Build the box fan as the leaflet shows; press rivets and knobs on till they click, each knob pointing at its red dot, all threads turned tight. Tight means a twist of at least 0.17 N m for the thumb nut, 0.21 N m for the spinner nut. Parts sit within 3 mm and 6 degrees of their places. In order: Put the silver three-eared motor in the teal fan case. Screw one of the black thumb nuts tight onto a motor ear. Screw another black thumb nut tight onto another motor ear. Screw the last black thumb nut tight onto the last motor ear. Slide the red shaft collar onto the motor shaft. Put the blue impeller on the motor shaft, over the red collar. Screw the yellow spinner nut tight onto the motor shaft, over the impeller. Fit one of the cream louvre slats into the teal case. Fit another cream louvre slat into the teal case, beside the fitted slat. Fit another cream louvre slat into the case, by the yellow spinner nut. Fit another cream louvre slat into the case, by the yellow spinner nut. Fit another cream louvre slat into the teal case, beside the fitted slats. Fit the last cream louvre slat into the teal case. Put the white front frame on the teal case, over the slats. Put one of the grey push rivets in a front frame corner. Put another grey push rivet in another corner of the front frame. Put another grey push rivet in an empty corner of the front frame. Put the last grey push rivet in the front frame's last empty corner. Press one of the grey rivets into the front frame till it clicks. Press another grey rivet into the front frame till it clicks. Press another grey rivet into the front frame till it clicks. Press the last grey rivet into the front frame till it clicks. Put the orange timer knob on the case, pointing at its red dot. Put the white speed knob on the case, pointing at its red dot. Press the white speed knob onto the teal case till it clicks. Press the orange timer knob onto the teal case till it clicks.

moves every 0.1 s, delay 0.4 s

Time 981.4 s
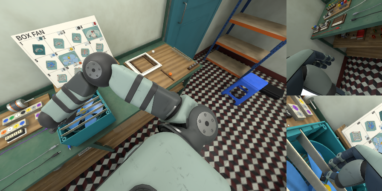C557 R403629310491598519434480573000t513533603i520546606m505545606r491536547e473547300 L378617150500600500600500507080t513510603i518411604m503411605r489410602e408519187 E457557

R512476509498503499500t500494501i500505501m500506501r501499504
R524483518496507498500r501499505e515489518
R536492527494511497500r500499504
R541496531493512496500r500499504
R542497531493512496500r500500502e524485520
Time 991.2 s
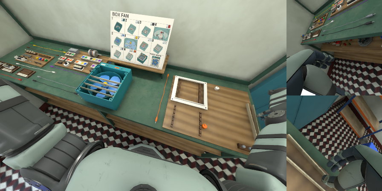C557 R681645303478597509590524464016t513525604i520554605m505554606r492534555e611575271 L362617287500600500562500421080t513510603i518411604m503411605r489410602e410519283 E513557

hold
hold
hold
R499499498
Rt500502500i500498500m500497500
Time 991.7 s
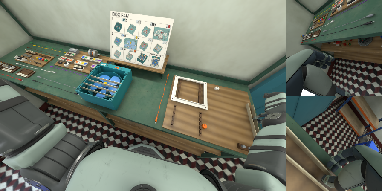C557 R681652302479597509590523463016t513525604i520554605m505554606r492534555e611578271 L362617287500600500562500422080t513510603i518411604m503411605r489410602e410519283 E513557

Rt500505500i500494500m500494500
hold
Rt500505500i500494500m500494500
Rt500504500i500494500m500494500
Rt500504500i500494500m500494500
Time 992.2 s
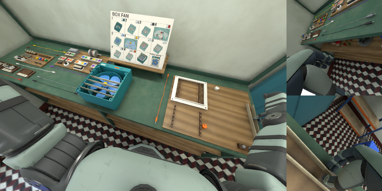C557 R681652302479597509590523463014t513525604i520553606m505552606r492534555e611578271 L362617287500600500562500422080t513510603i518411604m503411605r489410602e410519283 E513557

Rt500504500
Rt500503499i499497499m500498498
Rt501510496i499495497m500495496r500500499
Rt502516493i498493496m500493495r500500497
Rt502517493i498493497m499492496
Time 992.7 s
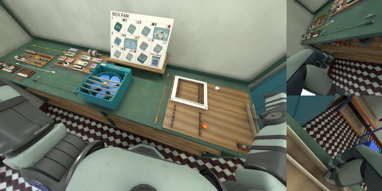C557 R681652302479597509590523463001t513531605i520545606m505544606r492534555e611578271 L362617287500600500562500421080t513510603i518411604m503411605r489410602e410519283 E513557

Ri498492497m499492496
Rr500500498
R499497499t502520491i497488495m500489494r500500498
R499489499t505534478i494481490m498482488r500500498
R499480499t509544463i492475484m499476481r500500498
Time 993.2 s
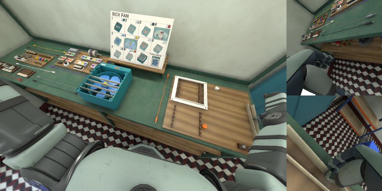C557 R681652302479597509590523463000t513533604i520544605m505544605r492534553e611578271 L362617287500600500562500422080t513510603i518411604m503411605r489410602e410519283 E513557

R495472499500499500500t509545462m501477482r500500498
R488469500500497500500t509544463i492474483r500501498
R473473504500494499500t508543464
R459480508499491498500r500501499
R451482511499489497500e505467479
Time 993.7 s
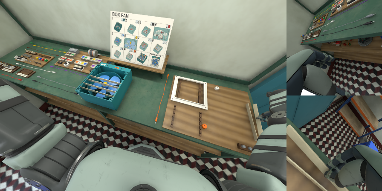C557 R680647302479597509590523463000t513534603i520543605m505543605r492534550e611574270 L362617287500600500562500421080t513510603i518411604m503411605r489410602e410519283 E513557

R448483511499489497500
R447483511499489497500r500501499
R447484511499489497500
R448484511499488497500
R448483511499488498500e485476506
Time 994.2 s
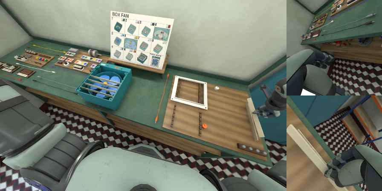C557 R662634306481598505595520477000t514535603i520543605m505543605r492535548e615553261 L362617287500600500562500422080t513510603i518411604m503411605r489410602e410519283 E513557

R448483511500489498500e479473510
R448484510500489498500
R448484510500489498500e477479512
R449483511500489497500e471476514
R449484510500489497500e470479514
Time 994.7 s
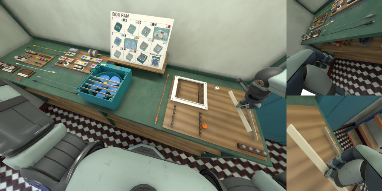C557 R634626313486599500599514498000t514535603i520543605m505543605r492536547e611540258 L362617287500600500562500422080t513510603i518411604m503411605r489410602e410519283 E513557

R450485510500489498500
R459487508500490498500
R469490505500493499500
R483494502501496500500
R495498501
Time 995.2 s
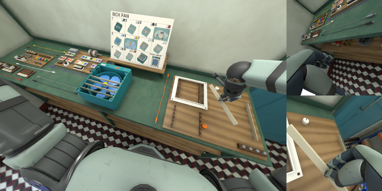C557 R606617319492600498598508519000t514535603i520543605m505543605r492536547e597527265 L362617287500600500562500422080t513510603i518411604m503411605r489410602e410519283 E513557

hold
hold
hold
hold
R501499498
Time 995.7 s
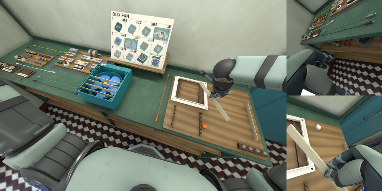C557 R594613321494600499596506528000t514535603i520543605m505543605r492536547e590523268 L362617287500600500562500422080t513510603i518411604m503411605r489410602e410519283 E513557

R502499499
Rt507542465i492473482
hold
hold
B500501502
B500505511
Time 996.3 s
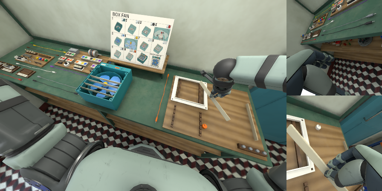C557 R595613321494600499596506528000t514535603i520543605m505543605r492536547e590523267 L362617287500600500562500421080t513510603i518411604m503411605r489410602e410519283 E513557

B499512525
B497518540
B496524552
R496497498500500499500 B496528562
B496531568
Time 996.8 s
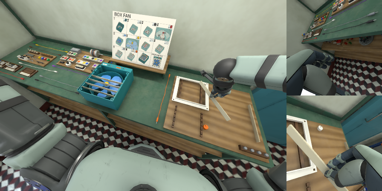C557 R594613322494600499596506528000t513535603i520543605m505543605r492536547e590523267 L362617287500600500562500422080t513510603i518411604m503411605r489410602e410519284 E513557

B495533571
R501500499 B495533572
B495531569
B496528562
B497524552
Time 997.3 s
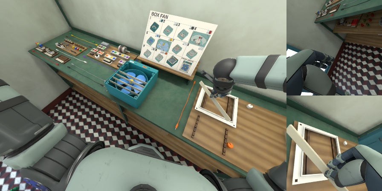C557 R595613321494600499596506528000t513535603i520543605m505543605r492536547e593523264 L362617287500600500562500422080t513510603i518411604m503411605r489410602e414519285 E513557

B498518541
B498512527
B499505513
hold
hold
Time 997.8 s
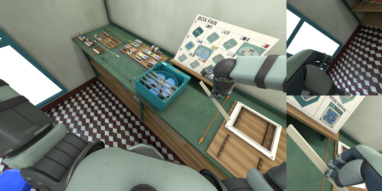C557 R595613321495600499596505528000t513535603i520543605m505543605r492536547e593523266 L363617287501600500562500421080t513510603i518411604m503411605r489410602e413519284 E513557

hold
hold
hold
hold
hold
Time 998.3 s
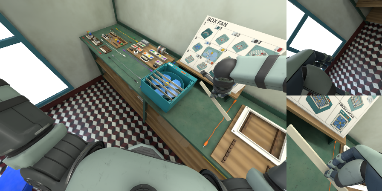C557 R595613321494600499596506528000t513535603i520543605m505543605r492536547e589523268 L362617287500600500562500421080t513510603i518411604m503411605r489410602e410519283 E513557

hold
Rt506542466
E499500
E487500
E461500
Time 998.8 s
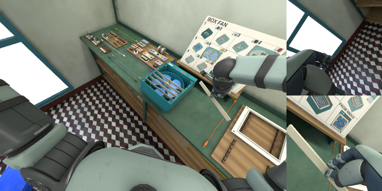C557 R595613321494600499596506528000t513535603i520543605m505543605r492536547e590523268 L362617287500600500562500421080t513510603i518411604m503411605r489410602e410519283 E513557

E427500
E396500
E376500
E371500
E383500
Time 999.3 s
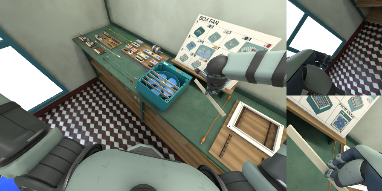C557 R586613330495600498593506537000t513535603i520543605m505543605r492536547e586523275 L358617274500600500569500427080t513510603i518411604m503411605r489410602e406519275 E508557

E409500
E444500
hold
hold
hold
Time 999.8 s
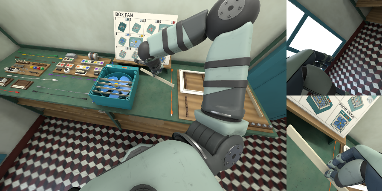C557 R512613362497600495553506585000t513535603i520543605m505543605r492536547e544523318 L361617182500600500598500483080t513510603i518411604m503411605r489410602e399519210 E471557

hold
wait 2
R486500499501497500500
R469500499502494499500
R456500498503492499500
R449500498504490499500
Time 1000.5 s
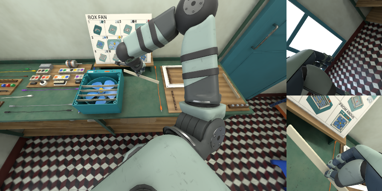C557 R494613362497600495541506591000t513535603i520543605m505543605r492536547e531523323 L369617163500600500600500496080t513510603i518411604m503411605r489410602e404519197 E463557

R447500498504489499500
R447500498504489499500
R448500498504489500500
R448500498504490500500i492472481
R447500499504490500500
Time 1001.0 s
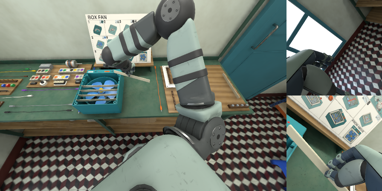C557 R476613362500600499530501596000t513535603i520543605m505543605r492536547e517525320 L369617163500600500600500497080t513510603i518411604m503411605r489410602e404519197 E463557

R447500499504489500500
R449499499505489500500
R454501498504491501500
R470509499503494501500
R487516500
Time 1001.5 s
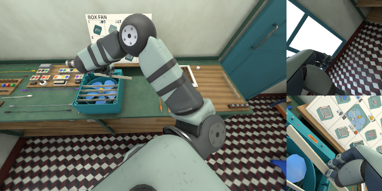C557 R446614362501600506510494599000t513535603i520543605m505543605r492536547e496533312 L369617163500600500600500497080t513510603i518411604m503411605r489410602e404519197 E463557

R497511500501499501500
R501504500
hold
hold
R501501499503500501500
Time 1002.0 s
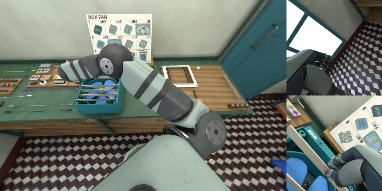C557 R426618362500599512496488599000t513535603i520543605m505543605r492536547e483545305 L370617163500600500600500497080t513510603i518411604m503411605r489410602e404519197 E463557

R500503499506500501500
R501506499
R502506500
R504505500
R506504500
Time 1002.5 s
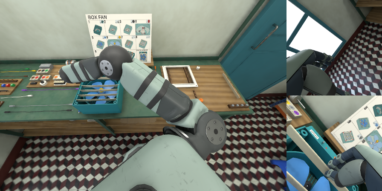C557 R425619362499599514496486599000t513535603i520543605m505543605r492536547e482545305 L370617163500600500600500497080t513510603i518411604m503411605r489410602e404519197 E463557

R504505500500500498500
R501507500501501497500
R500509499501500497500
R500511498500500498500
R500515499t507541467
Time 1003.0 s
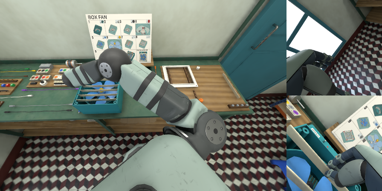C557 R426622362498598518496482598000t513535603i520543605m505543605r492536547e482547305 L370617163500600500600500497080t513510603i518411604m503411605r489410602e404519197 E463557

R500518499
Rt509543464i492474483
hold
hold
hold
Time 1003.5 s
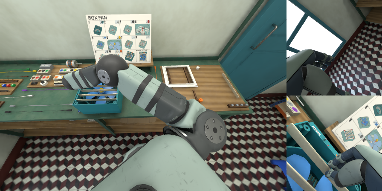C557 R425624363502598520497480598000t512535603i520543605m505543605r492536547e478551305 L369617163500600501600500497080t513510603i518411604m503411605r489410602e403520198 E463557

R500510498
R500503498
R500497498498499499500t508540466m497474480
R500491498
R501485498
